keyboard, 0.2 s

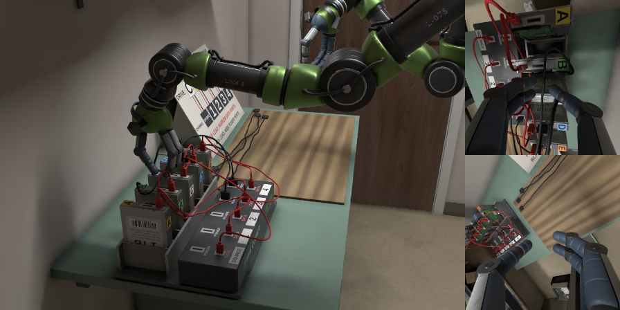R 214 368 1379, -33 92 -19, 70 38 60, 32, tips 0 -25 145, 12 24 146, -12 24 147. L -164 497 992, 11 99 -12, -90 15 41, 20, tips 0 19 145, 12 -18 147, -12 -18 147. Base. Camera 690, -1 43 90, 100 2 0

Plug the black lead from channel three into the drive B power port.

R> x1 L> f6
